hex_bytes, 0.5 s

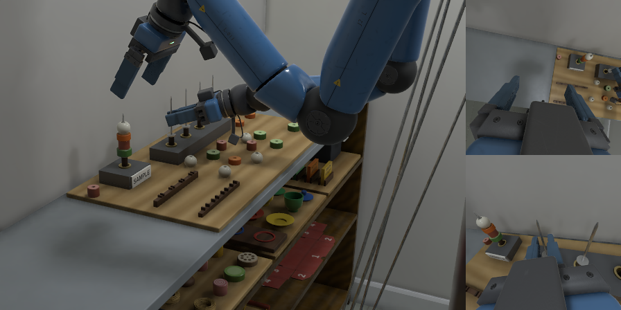R -134 536 1622, -95 30 8, 9 0 100, 18. L -169 343 1241, -46 87 21, 42 0 91, 94. Base. Camera 651, 1 36 93, 100 -2 0

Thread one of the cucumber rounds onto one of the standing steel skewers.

AD69275B275171887487C800800800800800800000800800800
